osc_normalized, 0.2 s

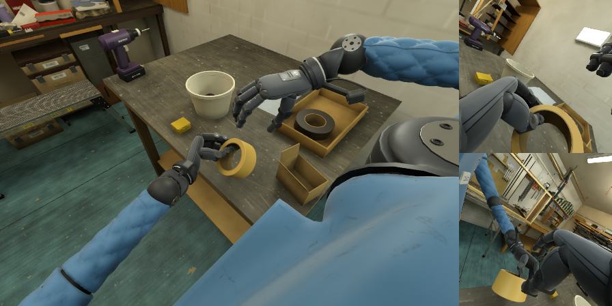R 314 -348 244, 22 35 -91, 52 75 41, 67, tips 16 5 123, 27 88 125, 6 89 125, -16 89 121. L 393 -331 126, -35 -90 -26, -91 39 -13, 7, tips 16 -30 123, 24 -53 124, 6 -55 124, -13 -48 121. Camera 96 -57 552, 48 -45 -75, -69 -73 0

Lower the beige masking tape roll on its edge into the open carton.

[0.002, -0.001, -0.021, 0.003, -0.017, 0.050, -0.41, 0.000, 0.000, 0.000, 0.000, 0.000, 0.000, 0.000, 0.000, 0.000, 0.000, 0.000, 0.000, -0.016, 0.004, 0.072, -0.188, 0.109, 0.001, 1.00, 0.000, 0.000, 0.000, 0.000, 0.000, 0.000, 0.000, 0.000, 0.000, 0.000, 0.000, 0.000]
